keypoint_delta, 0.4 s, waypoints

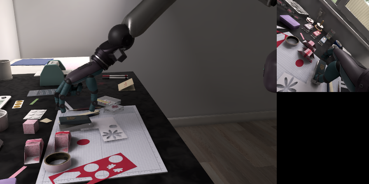R -175 266 706, -12 99 -5, -93 -13 -33, 66, tips 15 6 124, 24 87 125, 6 88 125, -10 40 66, -21 39 60. Camera 344, 0 30 95, 100 0 0

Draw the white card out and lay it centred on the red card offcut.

R576509503528495509521511498t500499500i500500500m500499500r500500500l500500499
